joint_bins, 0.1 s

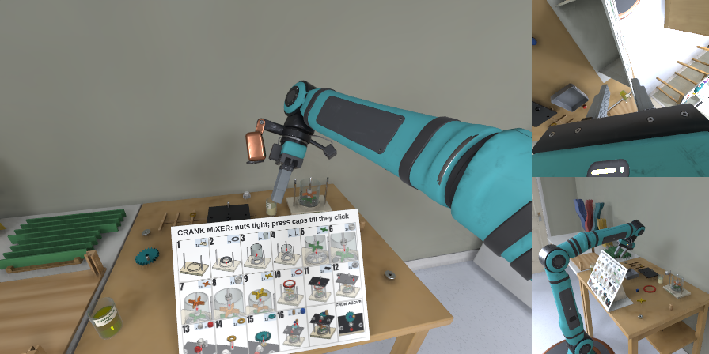R joints -24 -10 100 28 109 -64, 399 260 1097, -48 28 -83, -88 -12 47, 40. Base. Camera -66 252 1393, 88 6 -47, 7 -100 -1

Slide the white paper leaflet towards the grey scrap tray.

128 128 129 128 128 128 92 128 128 128
